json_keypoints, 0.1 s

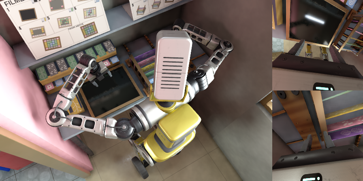R 405 -379 949, 9 -1 -100, 16 99 0, 39. L 388 149 1048, -2 -21 -98, 0 -98 21, 85. Base. Camera -210 321 2049, 38 -25 -89, -57 -82 -1
{"right": {"points": [393.3, -377.4, 1068.7, 399.8, -408.2, 949.1, 409.3, -349.6, 949.3]}, "left": {"points": [390.4, 174.6, 1165.1, 387.4, 97.9, 1058.9, 387.9, 200.8, 1036.7]}, "base": [0.0, 0.0, 0.000]}

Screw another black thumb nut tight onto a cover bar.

{"right": {"points": [355.3, -385.4, 1062.9, 372.1, -414.3, 943.9, 354.2, -357.7, 942.5]}, "base": [-0.2, 0.0, 0.000]}
